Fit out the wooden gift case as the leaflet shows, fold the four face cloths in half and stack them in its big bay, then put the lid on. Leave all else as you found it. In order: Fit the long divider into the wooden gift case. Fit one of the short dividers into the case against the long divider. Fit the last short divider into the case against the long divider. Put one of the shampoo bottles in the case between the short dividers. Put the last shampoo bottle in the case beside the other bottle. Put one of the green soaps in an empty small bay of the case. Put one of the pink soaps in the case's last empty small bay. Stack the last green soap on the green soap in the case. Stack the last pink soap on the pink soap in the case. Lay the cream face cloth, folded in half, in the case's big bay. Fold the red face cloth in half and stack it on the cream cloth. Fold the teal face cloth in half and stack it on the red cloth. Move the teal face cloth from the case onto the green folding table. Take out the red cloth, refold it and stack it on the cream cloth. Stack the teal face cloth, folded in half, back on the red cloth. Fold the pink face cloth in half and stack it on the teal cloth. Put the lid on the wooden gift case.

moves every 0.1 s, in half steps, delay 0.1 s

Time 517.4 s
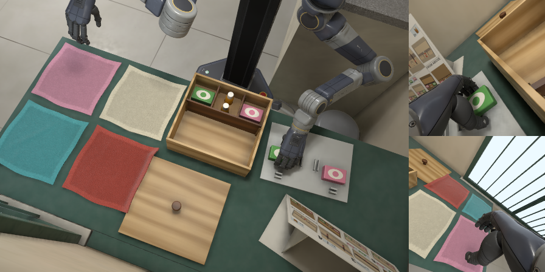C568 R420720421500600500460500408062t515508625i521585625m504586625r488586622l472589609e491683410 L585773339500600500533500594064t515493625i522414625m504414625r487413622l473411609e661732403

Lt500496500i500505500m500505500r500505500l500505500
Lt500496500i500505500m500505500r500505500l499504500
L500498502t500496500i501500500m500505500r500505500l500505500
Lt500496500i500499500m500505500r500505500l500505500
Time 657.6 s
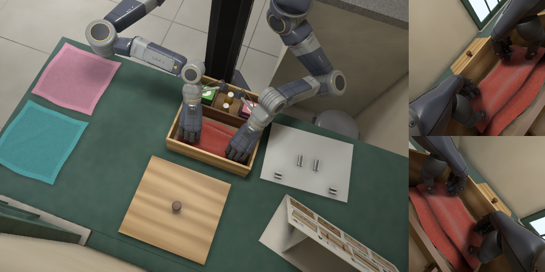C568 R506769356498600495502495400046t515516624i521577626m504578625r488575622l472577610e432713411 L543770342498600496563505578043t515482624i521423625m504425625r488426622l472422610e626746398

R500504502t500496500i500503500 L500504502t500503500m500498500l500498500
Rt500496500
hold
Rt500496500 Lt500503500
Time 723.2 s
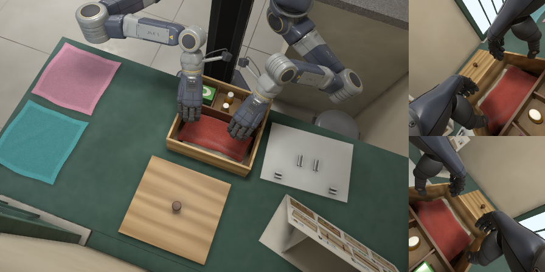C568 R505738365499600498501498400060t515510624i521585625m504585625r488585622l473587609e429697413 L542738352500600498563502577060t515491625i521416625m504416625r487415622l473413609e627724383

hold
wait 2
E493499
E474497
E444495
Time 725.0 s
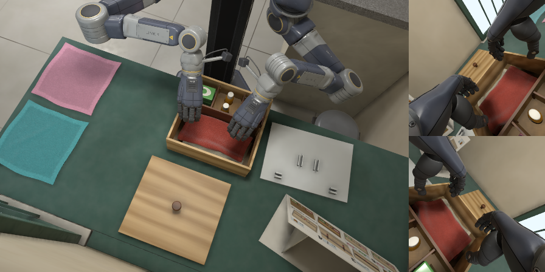C568 R505738365499600498501498400060t515510624i521585625m504585625r488585622l473587609e429697412 L542738352500600498563502577060t515491625i521416625m504416625r487415622l473413609e627724383

hold
R499498504
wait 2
R492498493 L492498493
R485498479 L485498479
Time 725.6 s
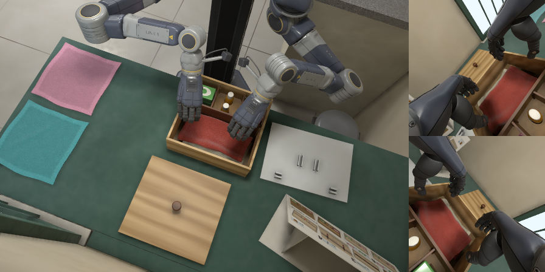C568 R505738365499600498501498400060t515510624i521585625m504585625r488585622l473587609e429697413 L542738352500600498563502577060t515491625i521416625m504416625r487415622l473413609e626724382

R474496467 L474496467
R466496459 L466496459
R464496454e490502509 L464494454
R462494453e490502509 L465494452
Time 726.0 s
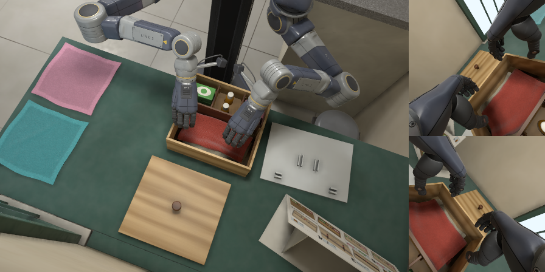C568 R499737356499600499501499400060t515510624i521585625m504585625r488585622l473587609e427698415 L536737343500600499564501577060t515491625i521416625m504416625r487415622l473413609e620722377

R464494454e493506506 L464494454499498502500
R466496455e497506503 L466494455
R470494461e497500503 L472494461
R475496471 L477496470
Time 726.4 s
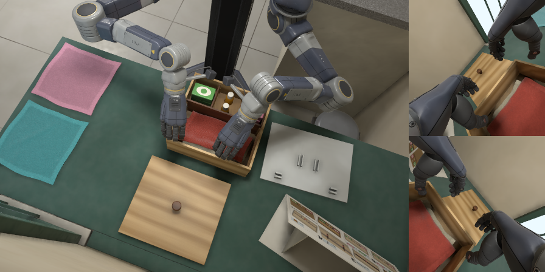C568 R492736346499600499501499400060t515510624i521585625m504585625r488585622l473587609e426699416 L529736333500600499563501578060t515491625i521416625m504416625r487415622l473413609e613719371

R487496484 L487498484
R495496496 L495496496
hold
hold
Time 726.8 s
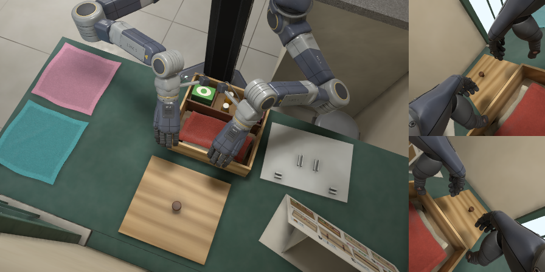C568 R489736342499600499501499400060t515510624i521585625m504585625r488585622l473587609e426699416 L526736329499600498563502578060t515491625i521416625m504416625r487415622l473413609e611719370

hold
hold
R501500503
hold
R501500503
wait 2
R508504507t500501500i500498500m500498500r500498500l500499500 L504500500
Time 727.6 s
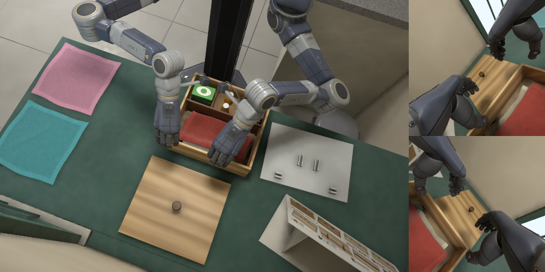C568 R489736342499600498501498400060t515510624i521585625m504585625r488585622l473587609e426699416 L526736329499600498563502578060t515491625i521416625m504416625r487415622l473413609e611719370

R516508515t501506500i500497500r500494500l500495500 L511498498
R524512520t500503500i500496500m500497500r500497500l500497500 L518498498
R529516524t500506500i500497500r500495500l500495500 L520498497500502500500e516498508
R536518529t501517497i500490499m500494499r500495500l500496500 L523500496
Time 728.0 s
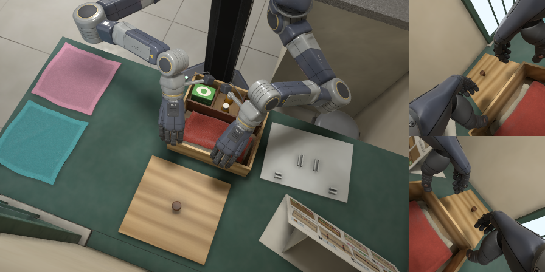C568 R494739346499600498501498400053t515514624i521581625m504582625r488581622l473582609e427700414 L529736328499600498563502577060t515491625i521416625m504416625r487415622l473413609e614719372

R538520530503500499500t500506500i500493500m500493500r500495500l500495500 L526498495
R540522530t500503500m500490500r500495500l500495500 L526498495
R539522532t499500501i500497500r500495500l500495500 L526500495
R536526529i500496500r500495500l500495500e516504487 L523500496
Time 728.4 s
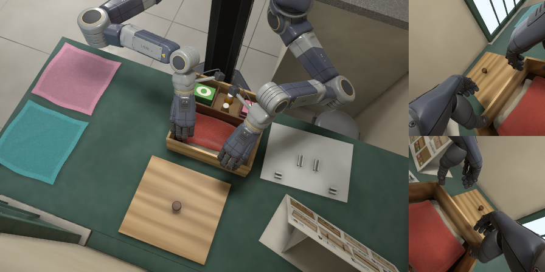C568 R503744352500600499501499400036t515522624i521574625m504572625r488574622l473576609e430702411 L535736327499600498563502577060t515491625i521416625m504416625r487415622l473413609e617720374

R530532527i500496500m500495500r500494500l500495500 L521498495
R522538521503498499500t500503500i500496500r500494500l500495500 L517498496
R515546517t500503500i500496500m500496500r500494500l500495500 L513498499
R513550511t500504500i500496500m500495500r500495500l500495500
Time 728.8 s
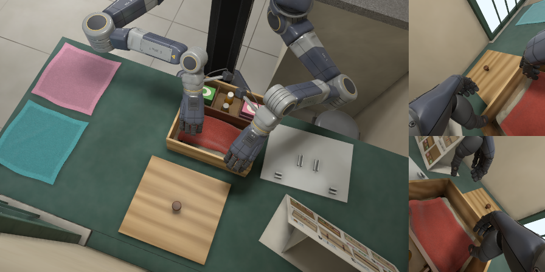C568 R508752357500600501502501400028t515525624i521568625m504567625r488567622l473569609e433706410 L539736326499600498563502577060t515491625i521416625m504416625r487415622l473413609e619721376

R511552511t500504500i500496500r500496500l500496500e505524498
R506552511t500504500i500496500m500497500
R505548508501500498500t500503499i500499500m500499500
R502544505t501511497i500495499m500497499
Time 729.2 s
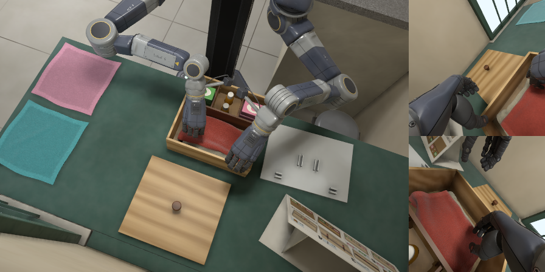C568 R510764358501600501502501400019t515530624i521564625m504563625r488563622l473566609e434711409 L539736326499600498563502577060t515491625i521416625m504416625r487415622l473413609e620721376

R500540504t500501500i500499500m500499500
R499532504t500503500i500498500
R499522504t499496502i500501501m500501501e502508501
R497512501t500503500i500498500m500499500r500495500l500494500e503498499
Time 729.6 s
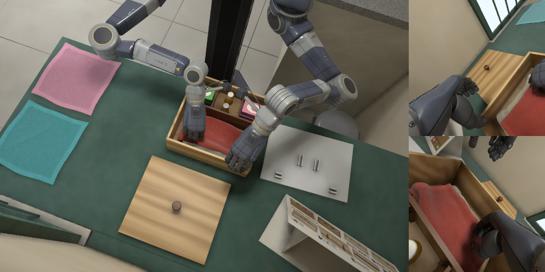C568 R510771359501600501502501400014t515533624i521562625m504562625r488563622l473566609e434715410 L539736326499600498563502577060t515491625i521416625m504416625r487415622l473413609e620721376

R499504497t500497501i500501500m500501500r500500499l500499500e503500499
R497502492r500501500l500501500
R494500489t500496501r500503500 L499500502
R492500486i500502501m500502501
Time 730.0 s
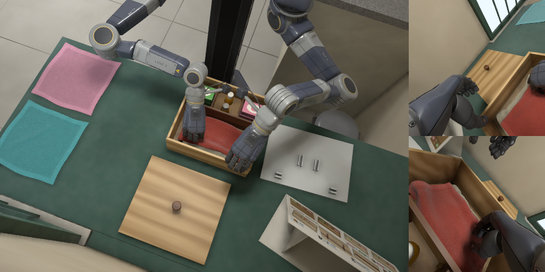C568 R510771357501600501502501400016t515531625i521562625m504561624r488562622l472565609e434715410 L539736326499600498563502577060t515491625i521416625m504416625r487415622l473413609e620721376

R491500484i500502501m500502501
R491500484m500502501
R493500484t499501499m500502501
R494500487t499502499i500502501
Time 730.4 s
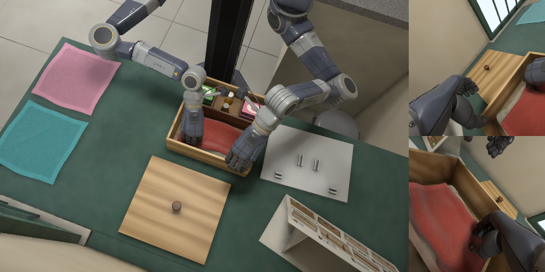C568 R508771353501600502502502400018t515529625i521562625m504562625r488563622l472565609e434715410 L539736326499600498563502577060t515491625i521416625m504416625r487415622l473413609e620721376

R495500492m500503501
R498496495t499502499
R498490499t499503499i500502500
R499480502i500502500m500502501
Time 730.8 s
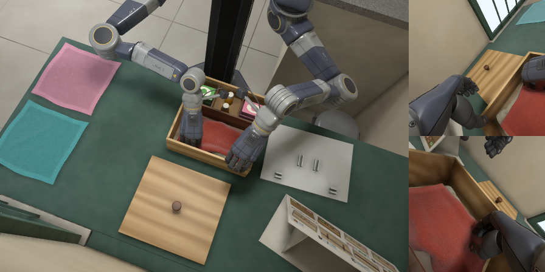C568 R508771352501600501502501400018t514530624i521563626m504564625r488563622l472565609e434715410 L539736326499600498563502577060t515491625i521416625m504416625r487415622l473413609e620721376

R499468502e499480497
R499458502t501500501i500499500m500499500e502472494
R500450500e502470494
R498444495500500500500m500498499
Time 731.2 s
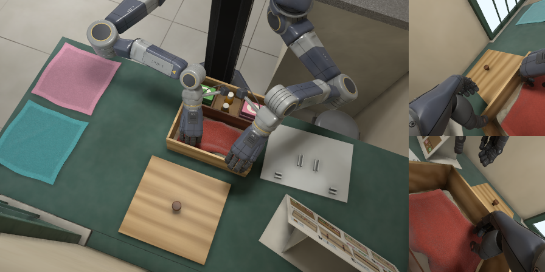C568 R508762352501600501502501400017t515531624i521563626m504564626r488563622l472565609e434710409 L539736326499600498563502577060t515491625i521416625m504416625r487415622l473413609e620721376

R494440489
R491440479
R489440472
R487446467
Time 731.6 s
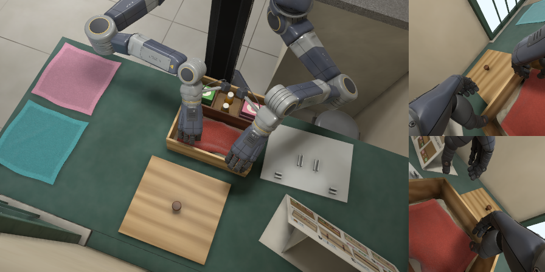C568 R506749347501600501502501400016t515531625i521563626m504563625r488563622l472565609e434704408 L539736326499600498563502577060t515491625i521416625m504416625r487415622l473413609e620721376

R488452465e508472495
R488462470
R490472475
R491482484
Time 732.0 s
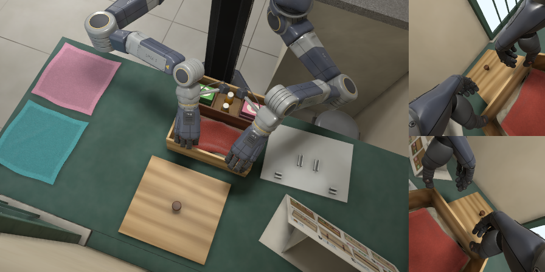C568 R504741340501600502502502400016t515531625i521563626m504563625r488563622l472565609e436700407 L539736326499600498563502577060t515491625i521416625m504416625r487415622l473413609e620721376

R495490492
R497496497
hold
hold
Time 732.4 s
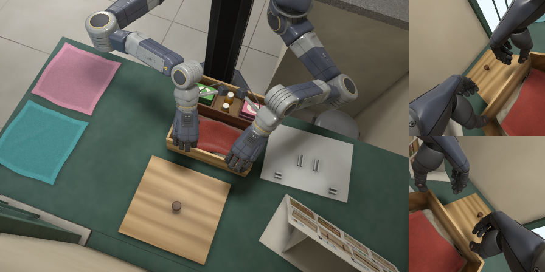C568 R503740338501600502502501400016t515531625i521563626m504563625r488563622l472565609e436699407 L539736326499600498563502577060t515491625i521416625m504416625r487415622l473413609e620721376

R487500506t500499500i500501500m500501500r500501500l500501500 L488500504
R472502506t500497500i500502500m500502500r500502500l500502500 L473502504
R458502508r500502500l500502500 L458504508
R450502508t500497500i500503500m500503500r500503500l500503500 L450506508e471492480
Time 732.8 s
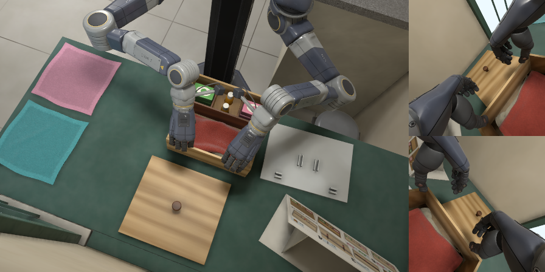C568 R498740339501600501502501400020t515529625i521564626m504564625r488565622l472567609e433700410 L534737326499600499563502577060t515491625i521416625m504416625r487415622l473413609e616721373

R442502512499502502500t500497500i500503500m500503500r500503500l500503500 L443506510e464490477
R436504512t500497500i500503500m500503500r500503500l500503500 L436506512e454492474
R431506512t500496500i500504500m500503500r500503500l500503500 L431508512500502500500e452490473
R427504512498500499500m500503500r500503500l500503500e457510545 L427508511
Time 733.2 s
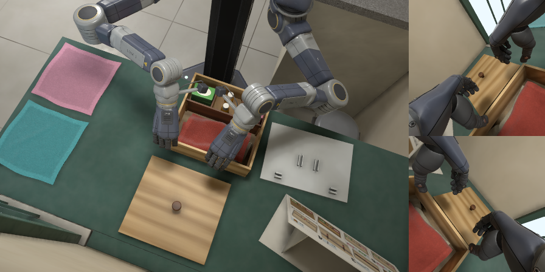C568 R484742341500600501501501400027t515526625i521568626m504568625r488568622l472570609e424702417 L521739328500600499564501577060t515491625i521416625m504416625r487415622l473413609e607718368

R424504514t500496500i500504500m500504500r500504500l500504500e459506546 L427508511
R424506514 L427508512
R427506512t500496500i500504500m500504500r500504500l500504500 L427508512
R427504512499502502500 L427510512r500501500
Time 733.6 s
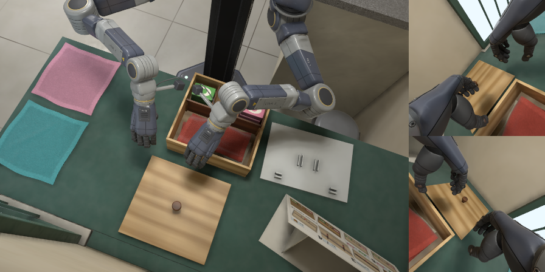C568 R468743343500600500501500400035t515522625i521572626m504572625r488573622l472575609e415704428 L504741330500600499564501577060t515491625i521416625m504416625r487415622l473413609e595716363

R427504512t500495500i500504500m500505500r500504500l500505500e475510542 L427510512t500496500i500503500m500501500
R427504512t500497500m500502500l500503500e477510543 L427508512497502501500t500501500i500501500m499500500
R427506512t500495500i500505500m500505500r500505500l500505500e480512541 L427508511t500496500i500502500m500501500
R428506513498500499500t500497500i500503500m500502500r500503500l500502500e483514538 L429510511t500501500i500499500m499500500
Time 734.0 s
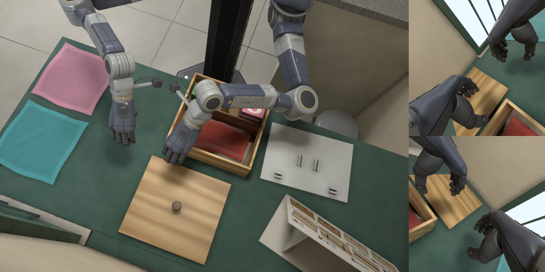C568 R452744345500600500500500400044t514517625i521577626m504576625r488577622l472579609e410707438 L488743332500600498565502576058t515490625i521417625m504416625r487416622l473413609e581715361

R431504512497502501500t501495500i500504500m500505500r500504500l500504500e483508538 L432508510m501500500
R436502512t501497500m500503500 L436506510m500500501l500501500e437492502
R443500510t500496500i500504500m500504500r500504500l500504500 L443504508m501500500
R450502508 L450504508m499500500
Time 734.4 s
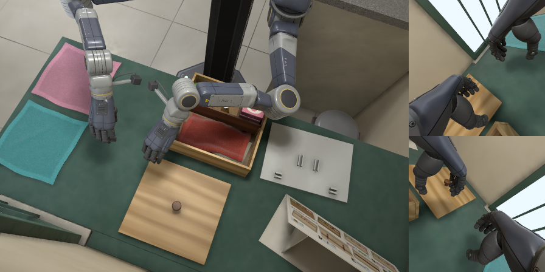C568 R437745348499600499499499400053t515513625i521581626m504581625r488581622l472584609e407708446 L473745334500600498565502576058t515490625i521417625m504416626r487416622l473414609e567713362

R461504506t500497500i500503500m500502500r500503500l501502500 L460508508
R471502504 L473504504
R486500503m500501500 L489500502
L499498502m501500500
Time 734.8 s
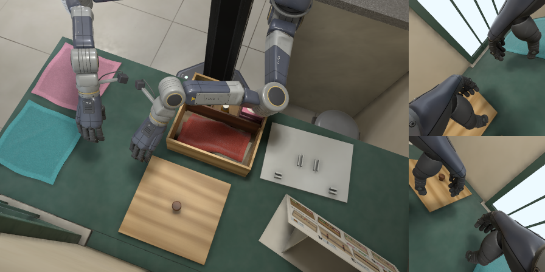C568 R430746348500600499499499400058t515510625i521583626m504583625r488584622l473586609e406710449 L467746335500600498565502576058t515490625i521417625m503416625r487416622l473414609e561713363

hold
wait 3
R504498501 L504500501
R504496500
hold
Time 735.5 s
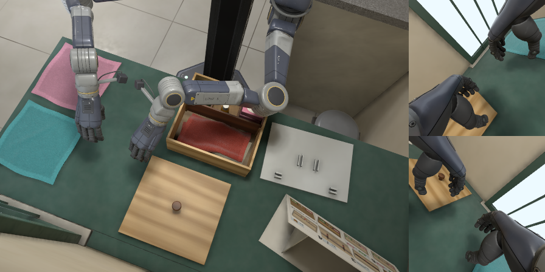C568 R430746348499600499499499400058t515510625i521583626m504583625r488584622l473586609e406710449 L467746335499600498565502576058t515490625i521417625m504416625r487416622l473414609e561714363

R504498501 L504498501
L504498501
hold
B500498500
B500490500
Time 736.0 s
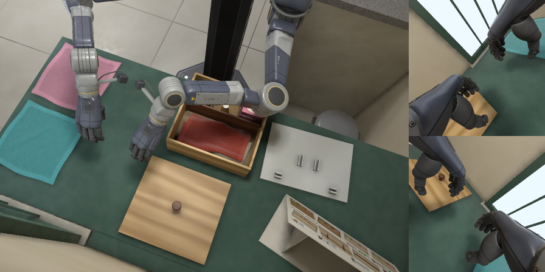C568 R430746348499600499499499400058t515510625i521583626m504583625r488584622l473586609e406710449 L467746335499600498565502576058t515490625i521417625m504416625r487416622l473414609e561714363

B500479500
B500469500
R492500505498500499500 B499460500
R494500504 B499451500
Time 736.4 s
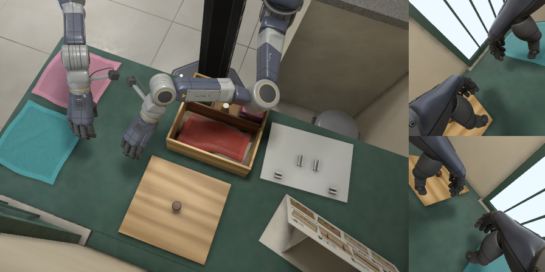C568 R419746352499600499499499400058t515510625i521583626m504583625r488584622l473586609e394710453 L455746339499600498565502576058t515490625i521417625m504416625r487416622l473414609e549714367

B500445500
B500441500
B499439500
B499439501
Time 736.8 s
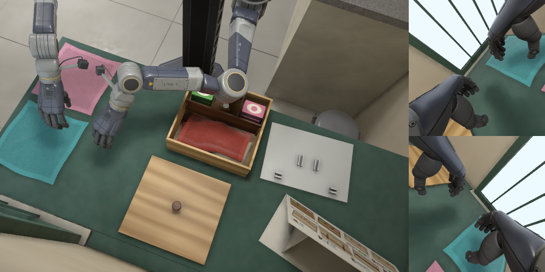C568 R394746361499600498499498400058t515510625i521583626m504583625r488584622l473586609e370710461 L431746347499600498565502576058t515490625i521417625m504416625r487416622l473414609e526714375

B500440501
B500444500
B499449500
B499456500
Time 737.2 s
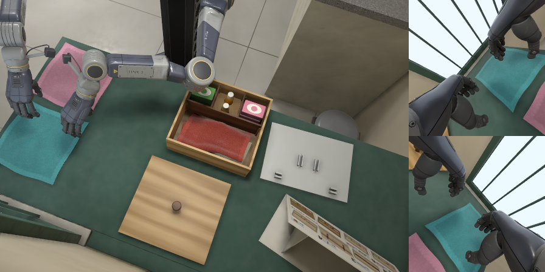C568 R371746369500600498499498400058t515510625i521583626m504583625r488584622l473586609e347710469 L408746355500600498565502576058t515490625i521417625m504416625r487416622l473414609e503714384

B500465500
B500475500
B500486500
hold
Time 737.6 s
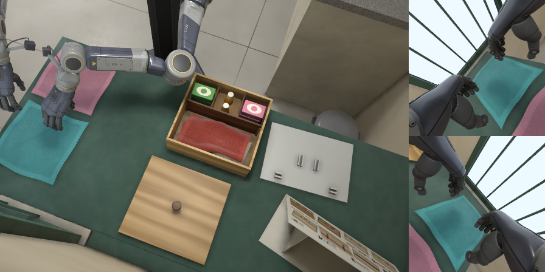C568 R360746373500600498499498400058t515510625i521583626m504583625r488584622l473586609e336710473 L397746359500600498565502576058t515490625i521417625m504416625r487416622l473414609e492714387

L506498500
hold
hold
hold
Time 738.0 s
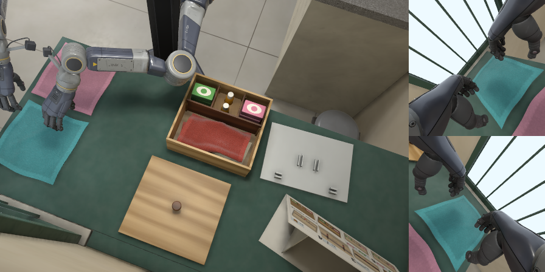C568 R361746373499600498499498400058t515510625i521583626m504583625r488584622l473586609e336710473 L398746359499600498565502576058t515490625i521417625m504416625r487416622l473414609e492714387

hold
hold
hold
R501514503 L502516501
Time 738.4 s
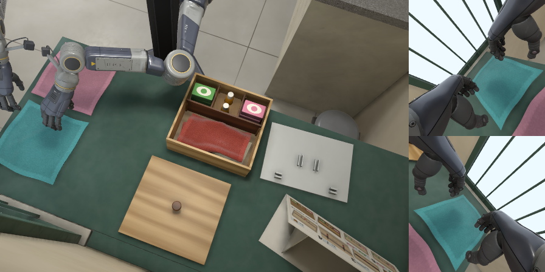C568 R360746373499600498499498400058t515510625i521583626m504583625r488584622l473586609e336710473 L397746359499600498565502576058t515490625i521417625m504416625r487416622l473414609e491714387

R499532504 L497534501
R495548502 L495550502
R496556500 L495556502
R497560503e504530506 L496560500
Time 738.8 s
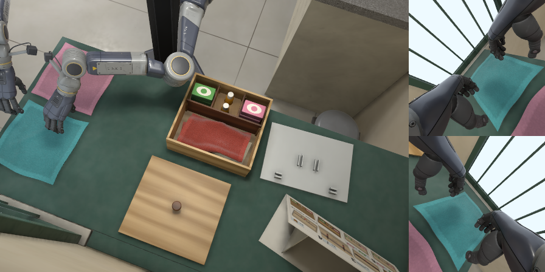C568 R359756373499600498499498400058t515510625i521583626m504583625r488584622l473586609e337716474 L396756359499600498565502576058t515490625i521417625m504416625r487416622l473414609e491719388

R497560503e505528504 L496560500
R496558500e506528502 L495558502500502500500
R496556500 L495554502
R497548501 L498546499
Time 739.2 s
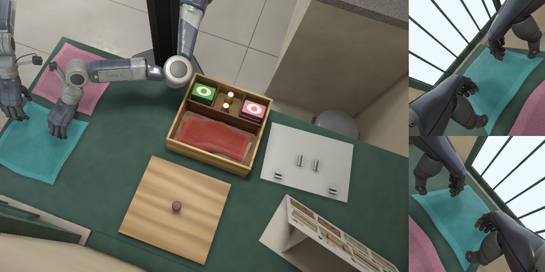C568 R358769373499600498499498400058t515510625i521583626m504583625r488584622l473586609e338722476 L394769359500600498565501576058t515490625i521417625m504416625r487416622l473414609e490725390

R499536502500502500500 L500536500e498514506
R501518503 L501518503e499504502
hold
hold
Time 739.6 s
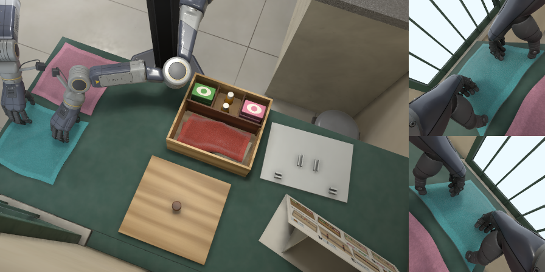C568 R357774373499600498498498400058t515510625i521583626m504583625r488584622l473586609e338725476 L394774359500600498565502576058t515490625i521417625m504416625r487416622l473414609e490727391

L502498501
R502498501 L502500501
R502504501 L502506501
R503510499 L503514499
L502514501
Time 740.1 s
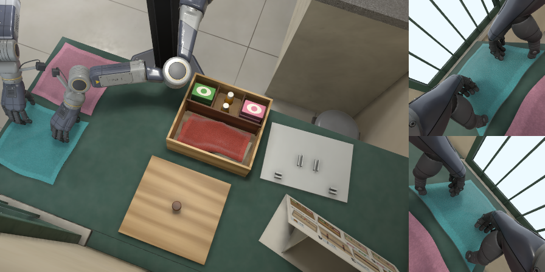C568 R357775373499600498498498400058t515510625i521583626m504583625r488584622l473586609e339725476 L394775359500600498565502576058t515490625i521417625m504416625r487416622l473414609e490728391

L502508501
R502500501 L502508501
R500504500
Lm499500500
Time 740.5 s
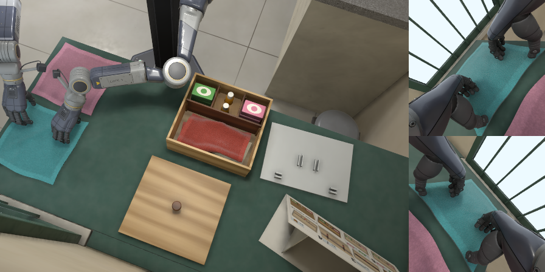C568 R357776373499600498498498400058t515510625i521583626m504583625r488584622l473586609e339726476 L394776359500600498565502576059t515490625i521417625m504417625r487416622l473414609e490728391

R502502501
R502504501 Lt500499499
hold
R502504501 Lm500499500
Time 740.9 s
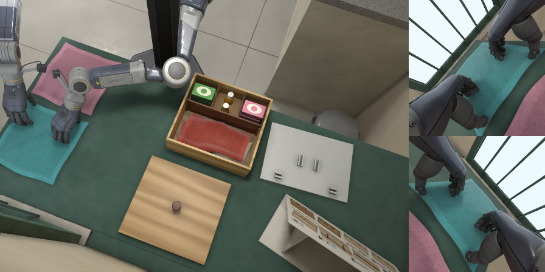C568 R357776373499600498498498400058t515510625i521583626m504583625r488584622l473586609e339726476 L394776359500600498565501576059t515491624i521417625m504417625r487416622l473414609e490728392

R502506501t500504499i500496499m500496500r500496500l500497500 Lt500495500i500504500m500504500r500504500l500505500
Rt500505500m500495500r500495500l500496500 Lt500493501i500505500m500505500r500505500l500506500
Ri500495500r500495500 Lr500505500l500506500
Rt500506500i500495500m500495500r500495500l500497500 Li500505500m500505500r500505500l500506500
